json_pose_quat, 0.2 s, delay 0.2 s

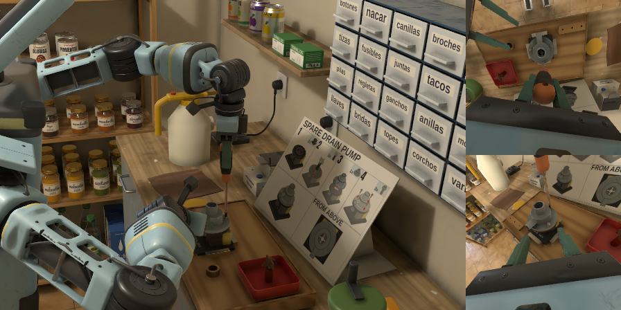R 420 -78 152, 54 65 -53, 77 -64 1, 56. L 517 0 266, -1 0 -100, 38 93 0, 32. Base. Camera 79 -1225 877, 32 85 -42, 94 -33 3
{"right": {"position": [0.420, -0.078, 0.152], "rotation": [0.202, -0.790, -0.376, -0.440], "gripper": 0.056}, "left": {"position": [0.517, 0.000, 0.266], "rotation": [0.004, -0.193, -0.981, 0.000], "gripper": 0.032}, "base": [0.000, 0.000, 0.000]}

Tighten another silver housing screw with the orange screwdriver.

{"left": {"position": [0.519, 0.002, 0.262], "rotation": [0.005, -0.613, -0.790, 0.003], "gripper": 0.000}}
